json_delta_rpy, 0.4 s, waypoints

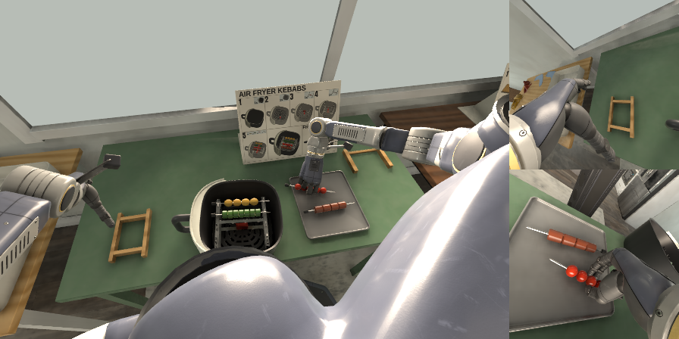R 390 -223 825, 0 0 -100, -74 67 0, 18, tips 15 28 124, 24 60 125, 6 61 125, -10 40 63, -21 39 57. L 503 402 1073, 0 0 -100, -97 -25 0, 96, tips 17 31 114, 23 -122 116, 4 -123 122, -14 -122 116, -34 -117 93. Base. Camera 79 195 1573, 53 -29 -80, -48 -88 0

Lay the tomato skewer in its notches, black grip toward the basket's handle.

{"right": {"position": {"x": 0.0, "y": 0.5, "z": 69.3}, "grip": 0.03, "thumb": {"thumb_x": 1.6, "thumb_y": 9.6, "thumb_z": -2.0}, "index": {"index_x": -1.1, "index_y": -6.0, "index_z": -1.3}, "middle": {"middle_x": 0.0, "middle_y": -3.4, "middle_z": -1.0}, "ring": {"ring_x": 0.0, "ring_y": 0.0, "ring_z": -3.6}, "little": {"little_x": 0.8, "little_y": 0.5, "little_z": -2.8}}, "left": {"position": {"x": -0.2, "y": -0.1, "z": 0.2}, "thumb": {"thumb_x": -0.1, "thumb_y": 0.8, "thumb_z": -0.3}, "index": {"index_x": -0.3, "index_y": -1.5, "index_z": -1.9}, "middle": {"middle_x": 0.2, "middle_y": 0.5, "middle_z": 0.4}, "ring": {"ring_x": 0.0, "ring_y": 0.2, "ring_z": 0.1}, "little": {"little_x": 0.0, "little_y": -0.1, "little_z": 0.1}}, "base": {"forward": 0.1, "left": 0.0, "turn_left": 0.0}}
